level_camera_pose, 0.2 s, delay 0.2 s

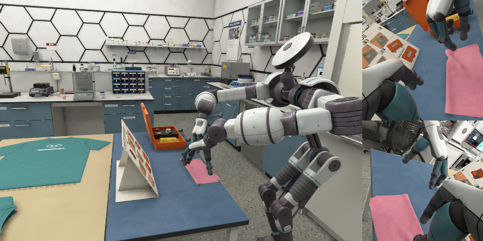R 119 520 1228, 0 100 -1, -45 -1 -89, 13, tips 22 35 153, 23 81 155, 9 55 93. L 97 528 1025, -1 100 1, 75 1 -66, 119, tips 21 14 152, 34 -129 154, 9 -130 154. Base. Camera 1445, 1 28 96, 100 -3 0
R530630557500600499455499411013t500500500i500500500m500500500 L524632506499600501575501434119t500500500i500500500m500500500 B500500500

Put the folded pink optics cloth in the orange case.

R530630557500600499455499411100t500455500i506546499m500562561 Li499500500
